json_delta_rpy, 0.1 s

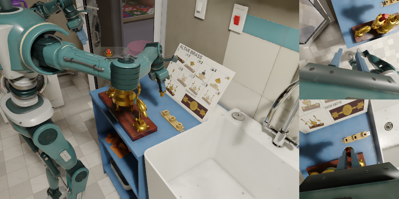R 446 -422 202, 25 -9 -96, -33 -94 0, 12. L 367 62 322, 22 -23 -95, -72 -70 0, 41. Base. Camera -263 -976 786, 60 54 -59, 68 -74 2

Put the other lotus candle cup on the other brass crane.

{"right": {"position": {"x": -13.6, "y": 6.9, "z": 15.9}, "rotation": {"roll": 0.1, "pitch": -0.4, "yaw": 0.6}, "grip": 0.00}, "left": {"position": {"x": -0.4, "y": 3.4, "z": 0.1}}}
